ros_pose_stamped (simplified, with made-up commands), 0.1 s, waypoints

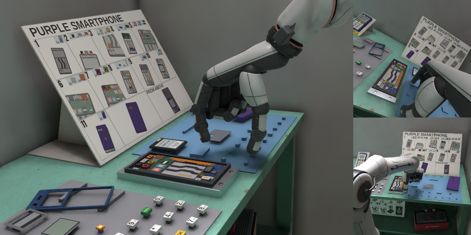R 566 -44 816, 7 11 -99, 99 -9 6, 52, tips 22 14 177, 22 113 176, 8 61 105, -14 57 94, -30 55 85. Base. Camera 281 654 1098, 47 -83 -30, -88 -47 -5
pose: {position: {x: 0.5663, y: -0.0440, z: 0.8156}, orientation: {x: -0.737, y: -0.673, z: -0.061, w: 0.016}}
gripper: {position: 0.0521}
thumb: {thumb_x: 0.0218, thumb_y: 0.0137, thumb_z: 0.1770}
index: {index_x: 0.0215, index_y: 0.1128, index_z: 0.1764}
middle: {middle_x: 0.0084, middle_y: 0.0614, middle_z: 0.1050}
ring: {ring_x: -0.0138, ring_y: 0.0568, ring_z: 0.0939}
little: {little_x: -0.0300, little_y: 0.0555, little_z: 0.0846}
base: {forward: 0.0000, left: 0.0000, turn_left: 0.000}

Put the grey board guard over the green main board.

pose: {position: {x: 0.5767, y: -0.0605, z: 0.8154}, orientation: {x: -0.739, y: -0.671, z: -0.059, w: 0.009}}
gripper: {position: 0.0391}
thumb: {thumb_x: 0.0218, thumb_y: 0.0229, thumb_z: 0.1709}
index: {index_x: 0.0230, index_y: 0.1021, index_z: 0.1578}
middle: {middle_x: 0.0088, middle_y: 0.0611, middle_z: 0.1044}
ring: {ring_x: -0.0138, ring_y: 0.0569, ring_z: 0.0939}
little: {little_x: -0.0305, little_y: 0.0562, little_z: 0.0841}
base: {forward: 0.0000, left: -0.0002, turn_left: -0.001}
